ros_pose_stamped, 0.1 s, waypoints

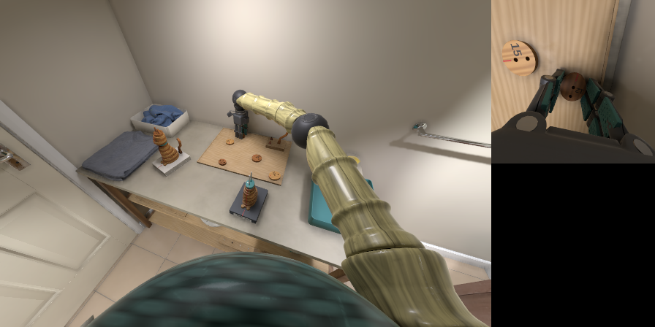R 983 93 31, 0 0 -100, 87 -50 0, 42. Base. Head 4 46. Camera 130 5 657, 69 5 -72, 7 -100 0
pose: {position: {x: 0.9832, y: 0.0932, z: 0.0311}, orientation: {x: 0.866, y: 0.501, z: 0.000, w: 0.002}}
gripper: {position: 0.0419}
base: {forward: 0.0000, left: 0.0000, turn_left: 0.000}
head: {pan: 0.071, tilt: 0.811}

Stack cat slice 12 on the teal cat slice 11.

pose: {position: {x: 0.9834, y: 0.0937, z: 0.0337}, orientation: {x: 0.866, y: 0.501, z: 0.000, w: 0.002}}
gripper: {position: 0.0322}
head: {pan: 0.064, tilt: 0.808}
